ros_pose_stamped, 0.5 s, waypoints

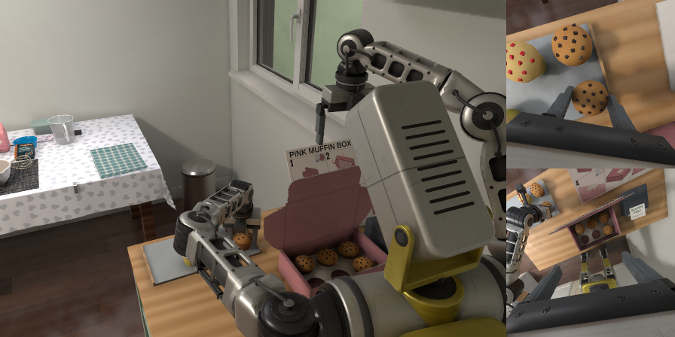R 440 -36 1327, 0 0 -100, 0 -100 0, 110. L 624 167 927, 26 -9 -96, -33 -94 0, 61. Base. Camera -343 373 1711, 85 -21 -48, -23 -97 0
right_pose: {position: {x: 0.4399, y: -0.0360, z: 1.3269}, orientation: {x: 1.000, y: 0.000, z: 0.001, w: 0.000}}
right_gripper: {position: 0.1100}
left_pose: {position: {x: 0.6239, y: 0.1673, z: 0.9267}, orientation: {x: 0.976, y: -0.166, z: 0.137, w: 0.024}}
left_gripper: {position: 0.0612}
base: {forward: 0.0000, left: 0.0000, turn_left: 0.000}

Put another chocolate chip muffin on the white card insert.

left_pose: {position: {x: 0.6231, y: 0.1682, z: 0.9403}, orientation: {x: 0.976, y: -0.166, z: 0.137, w: 0.025}}
left_gripper: {position: 0.0568}
base: {forward: -0.0001, left: 0.0000, turn_left: 0.000}
